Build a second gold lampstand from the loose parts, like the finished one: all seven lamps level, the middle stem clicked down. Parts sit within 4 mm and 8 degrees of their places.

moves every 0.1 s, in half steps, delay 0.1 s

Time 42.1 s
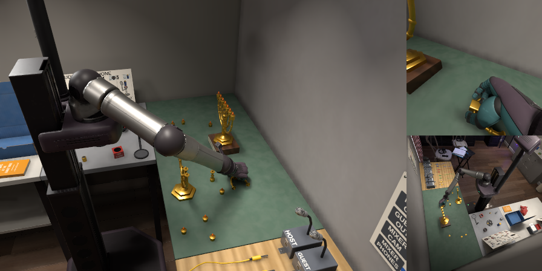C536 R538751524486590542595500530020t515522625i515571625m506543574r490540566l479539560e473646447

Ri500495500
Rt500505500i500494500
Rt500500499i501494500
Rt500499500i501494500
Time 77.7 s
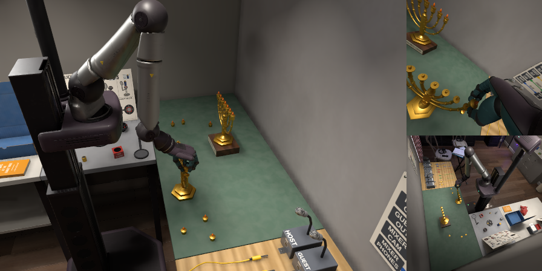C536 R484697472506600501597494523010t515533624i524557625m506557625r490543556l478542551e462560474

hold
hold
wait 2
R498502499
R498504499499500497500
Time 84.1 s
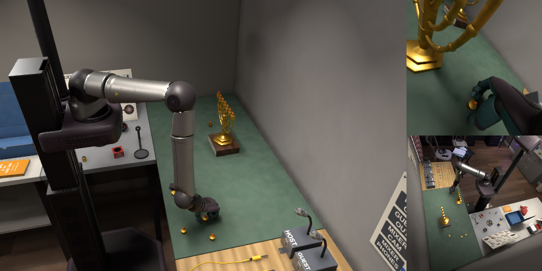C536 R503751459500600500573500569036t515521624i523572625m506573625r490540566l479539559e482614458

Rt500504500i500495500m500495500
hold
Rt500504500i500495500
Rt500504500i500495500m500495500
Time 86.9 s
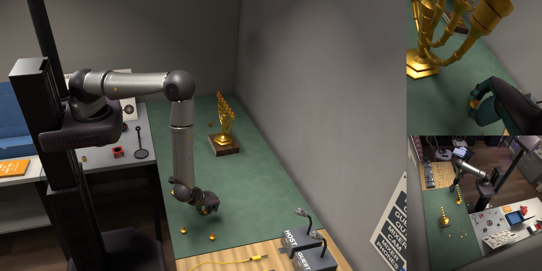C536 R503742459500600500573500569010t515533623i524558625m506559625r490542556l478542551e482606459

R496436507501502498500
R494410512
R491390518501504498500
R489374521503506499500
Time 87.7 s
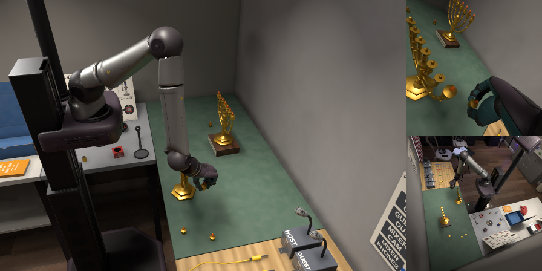C536 R501708464502600501576498565010t515533623i524558625m506559625r490542556l478542551e473577467

R485370528501506498500
R479384536501506498500
R473404552503506499500
R465432572502506501500
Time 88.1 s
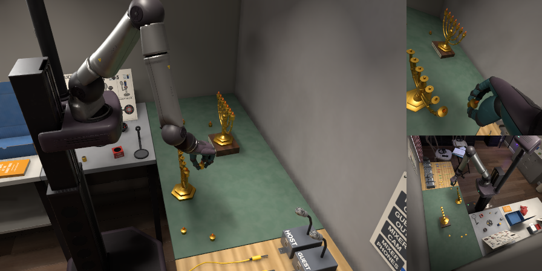C536 R498687469503600501578497562010t515533623i524558625m506559625r490542556l478542551e460558476

R457456593503506499500
R449476609501506498500
R444488617501506498500
R441496623503506499500
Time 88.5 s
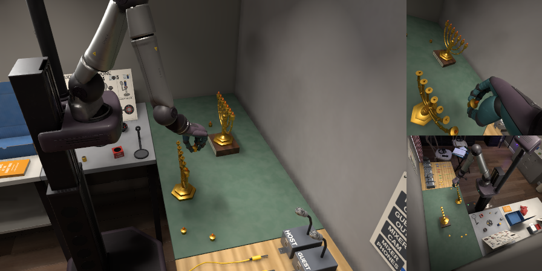C536 R491680485504600502580495559010t515533623i524558625m506559625r490542556l478542551e449548484

R441500623503506499500
R441508620503506499500
R443520615501506498500t503512496i498492497r500501500
R447538603501506498500
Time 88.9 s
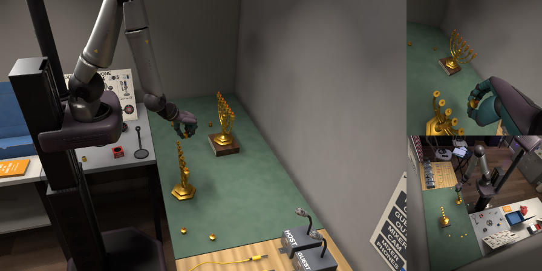C536 R482680506505600503582494556010t515533623i524558625m506559625r490542556l478542551e444544492

R453556591501506498500e556552601
R464566569501506498500e570570601
R473568549e571578590
R484556528501504498500e559568564
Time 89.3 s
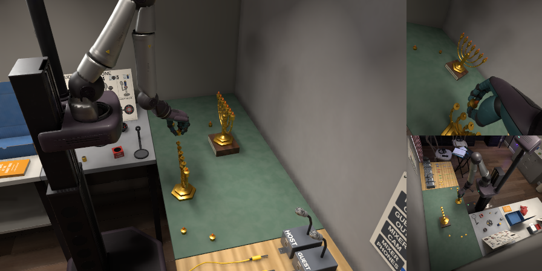C536 R474690521505600504584494554010t516533623i524558625m506558625r490543556l478542551e452551508

R490542515e544554541
R495524506501502498500e526532520
hold
hold
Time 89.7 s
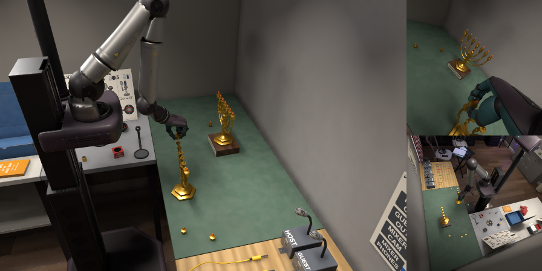C536 R473697524506600504585493553010t516533623i524558625m506558625r490543556l478542551e460561516

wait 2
R500500496
R500502496
R500504496
R499508497
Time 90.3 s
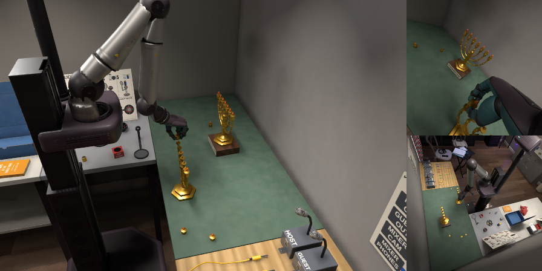C536 R473697524506600504585493552010t516533623i524558625m506558625r490543556l478542551e461562517

R499510497
R499512497t501512497i498491497
R499512497
R499512497
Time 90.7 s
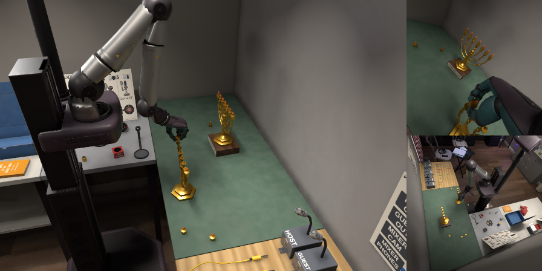C536 R473699524506600504585493553010t516533623i524558625m506558625r490543556l478542551e462564517

R498512499
R498512499
R498510499
R499506497
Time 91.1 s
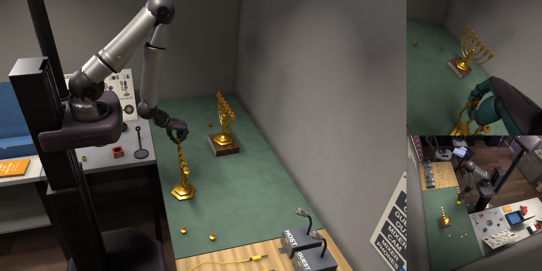C536 R473701524506600504585493552010t515532624i524557625m506558625r490543556l478542551e464567518

hold
hold
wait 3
R497500496
hold
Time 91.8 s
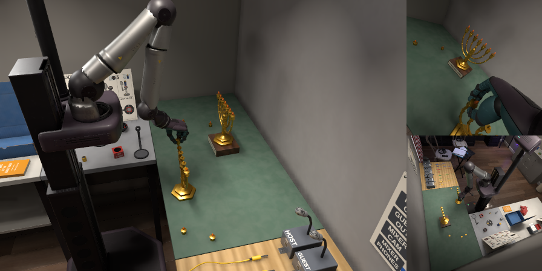C536 R473702524506600504585493553010t515533624i524557625m506558625r490543556l478542551e465568518

hold
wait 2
R496498495
hold
R495498497t501509497i498493497m500496498
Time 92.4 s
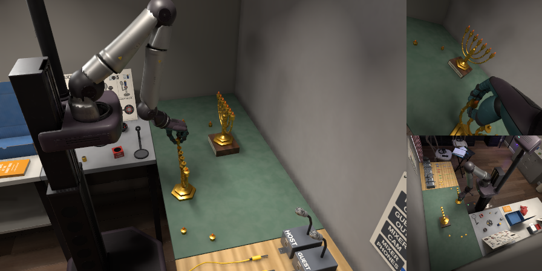C536 R473702523506600504585493553010t515533624i524557625m506558625r490543556l478542551e465568518

Rt500503499i499498499m500499499
R496500498t500499500i500501500m500501500
Rt500497500i500503500m500503500
Rt500495500i500505500m500505500
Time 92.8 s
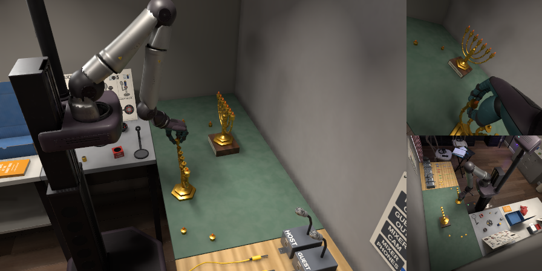C536 R473702523506600504585493552012t515532624i524558625m506559624r490543556l478542551e465568518

Rt500488500i501515500m500513500r500498503l500498504
Rt500492500i500513500r500497504l500499503
Ri499508500m501507500r500499505l501498506
Rr500499503l500500503
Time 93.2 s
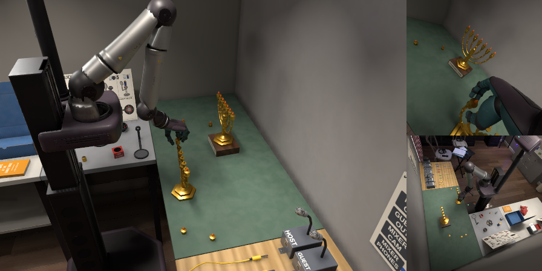C536 R473702523506600504585493552034t515522624i525571625m506571625r490541559l478541553e465568518

Rl500500503
R499498497t500500501m500500501r500500502l500500502
R499492497r500500502
R499482497r500500502
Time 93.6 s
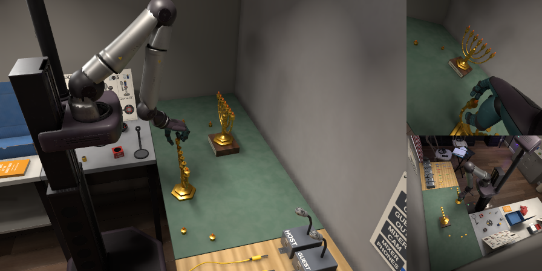C536 R473702523506600504585493553036t515521624i523573625m507572625r490541562l478540557e465568518

R498468495500502500500r500500502l501500501
R499452488r500500502
R500436473500506500500r500500502
R502422456499510502500l500499501
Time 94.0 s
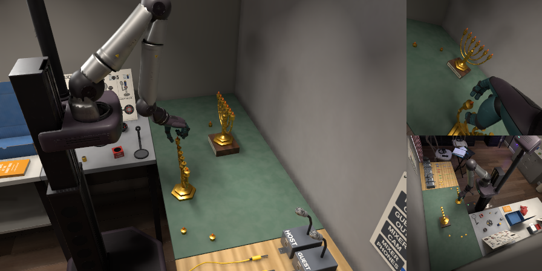C536 R473696522506600504585493552036t515521625i523573625m506572626r490540565l479540559e462563516

R505420433499516502500
R507428412499520502500
R510444393499522502500
R511462378499524502500
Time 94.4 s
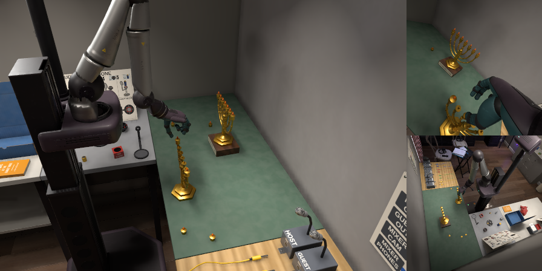C536 R474684511506600503590494544036t515521625i523573625m506572626r490540566l479539560e448548505

R512478367499524502500
R512490362499526502500
R514496359499524502500
R513500361498524504500
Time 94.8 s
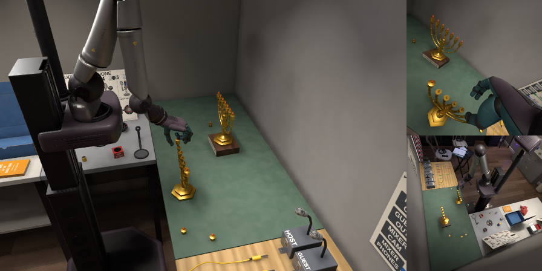C536 R477680489505600502595495530036t515521625i523573625m506572626r490540566l479539560e442544491

R513502361498524504500
R513508365498526504500
R511524378499526502500
R509546395499524502500e566552451
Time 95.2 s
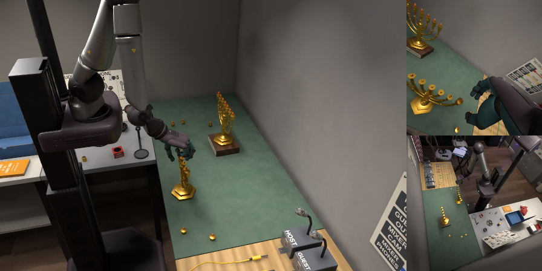C536 R479681466503600501599497516036t515521625i523573625m506572626r490540566l479539560e444545481

R507574416499524502500
R505598433499524502500
R504618448499526502500
R502628456497526501500
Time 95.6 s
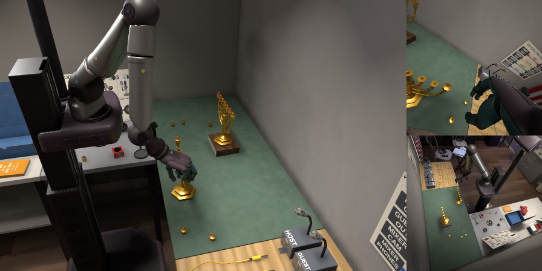C536 R481694452502600501600498502036t515521625i523573625m506572626r490540566l479539560e457556472

R501632462497524501500
R501630467497524501500
R500626473499524502500
R499618479499524502500
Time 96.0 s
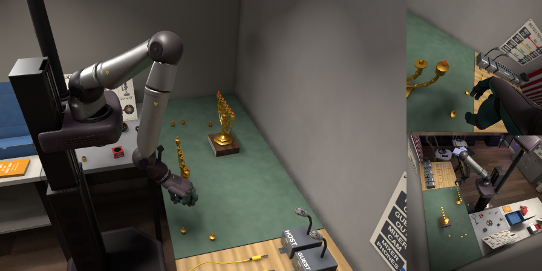C536 R482716445501600500599499488036t515521625i523573625m506572626r490540566l479539560e473579464

R499604488499522502500
R498586495499520502500e530592499
R498564499500516500500
R497544501500512500500
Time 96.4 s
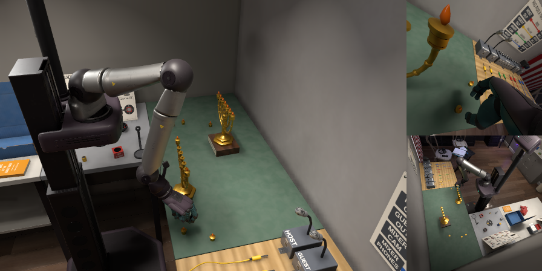C536 R482733443500600500597500475036t515521625i523573625m506572626r490540566l479539560e480598460

R497524501
hold
hold
hold
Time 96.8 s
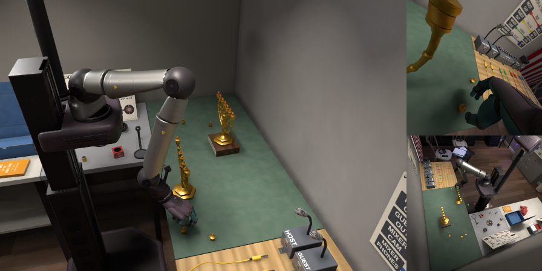C536 R482737443500600500596500471036t515521625i523573625m506572626r490540566l479539560e482604461

hold
hold
R499498502
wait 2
R499510502
R497522501
R498540504
R498552504498498499500
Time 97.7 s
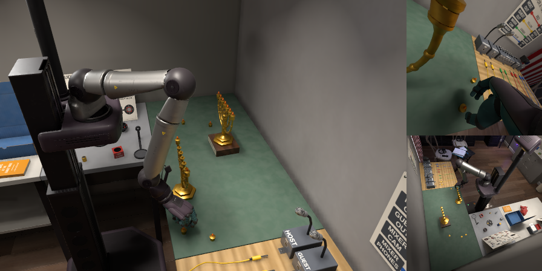C536 R482739444499600500596501471036t515521625i523573625m506572626r490540566l479539560e482605461

R498556504
R499550502
R497538501
R497526501
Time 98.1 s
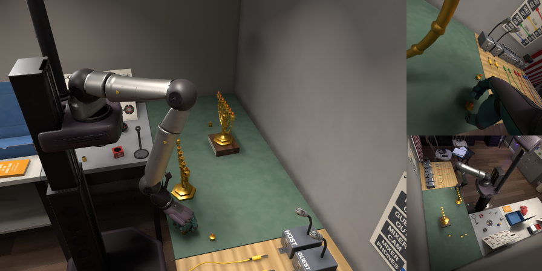C536 R482748444500600499596500472036t515521625i523573625m506572626r490540566l479539560e483614460

hold
hold
hold
Rt500506500i500496500m500494500
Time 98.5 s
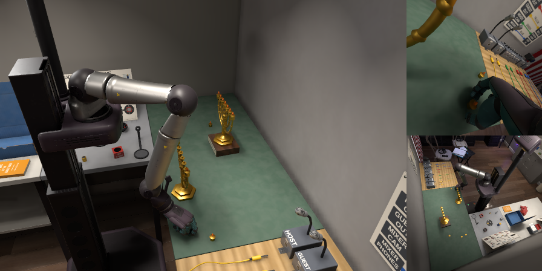C536 R482751444500600499596500472036t515521625i523573625m506572626r490540566l479539560e483618460

hold
Rt500506500i500496501m500494500
Rt500505500i500496501m500494500
Rt500505500i500495500m500494500
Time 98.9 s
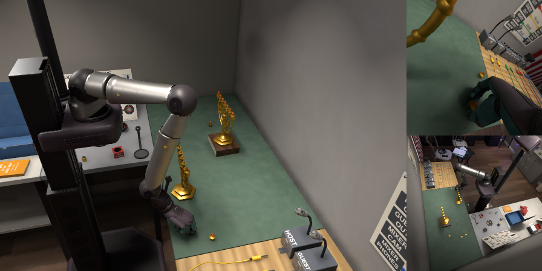C536 R482751444500600499596500472025t515528625i523569626m506566626r490540566l479539560e483618460

Rt500505500i500493500m500494500
R498500499t500506499i500493499m500494499
Rt500500499i500494499m500499499
Rt500502499i500497499m500498499
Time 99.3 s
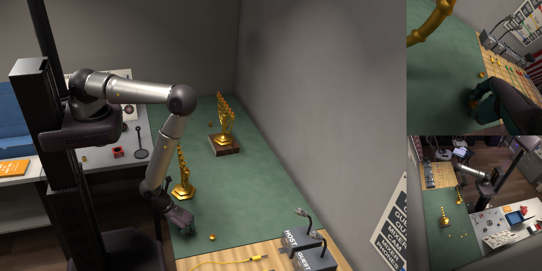C536 R482751444500600499596500472014t515531625i524561626m506560626r490540566l479539560e483618460

Rt501508498i500497499m500496498l500500499
Rt501515497i499496499m500494498r500500497l501500497
Rt501514497
Rt501512497i499495499m499494498r500500497
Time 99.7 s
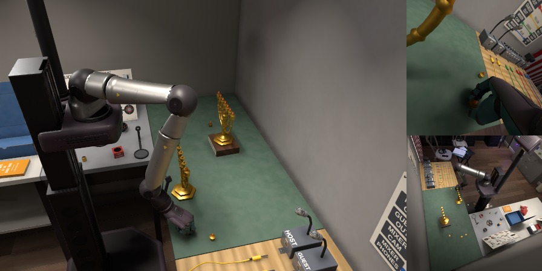C536 R482751444500600499596500472012t515533624i524561626m507560625r490540564l479539558e483618460

R497492501i499493498r500500497l501500497
R497484501m499493497
R499472502t501511496r500500497
R499464502r500500497l500500498
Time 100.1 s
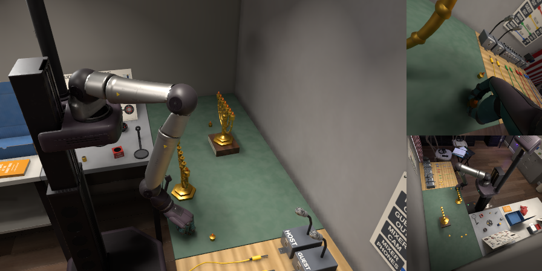C536 R482750444500600499596500472011t515534625i524561626m506560625r490540561l480539555e483617460

R497460501t501512496
R498460499r500501497l500501498
R498472499i499493497
Rt501513496m500493497l500501499
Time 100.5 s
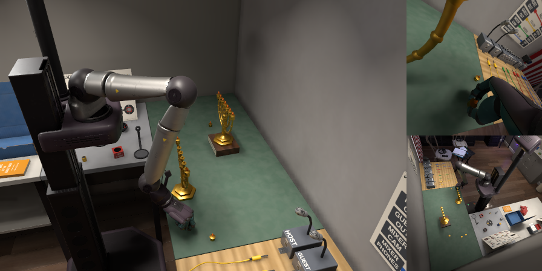C536 R482744444500600499596500472011t515534624i524561626m506559625r491540558l479540552e483611461

R497494501r499501499l500501499
Ri498493498
hold
Rt501514496i498492498r500502499l500501499
